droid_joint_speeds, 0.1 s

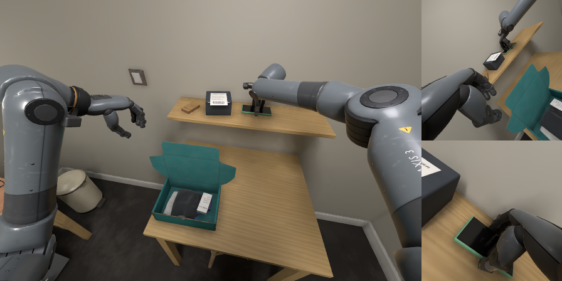R joints 95 41 -106 55 87 -46 52, 815 -222 1117, 1 0 -100, 98 -18 1, 65, tips 17 6 124, 27 87 125, 6 88 125, -16 88 121. L joints 23 38 11 134 62 -99 7, 509 230 1231, 17 -12 -98, -81 55 -21, 31, tips 17 -23 123, 26 -71 125, 6 -71 125, -15 -71 121. Torso joints 758. Base. Head 0 42. Camera 134 0 1520, 74 0 -67, 0 -100 0

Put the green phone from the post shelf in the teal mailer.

[0.04, 0.05, 0.01, 0.08, -0.01, -0.04, 0.02, 0.48, 0.000, 0.000, 0.000, 0.000, 0.000, 0.000, 0.000, 0.000, 0.000, 0.000, 0.000, 0.000, 0.00, 0.00, 0.00, -0.01, 0.00, 0.00, -0.01, 0.67, 0.000, 0.000, 0.000, 0.000, 0.000, 0.000, 0.000, 0.000, 0.000, 0.000, 0.000, 0.000, 0.001, 0.000, 0.000, 0.00, 0.00, 0.00]
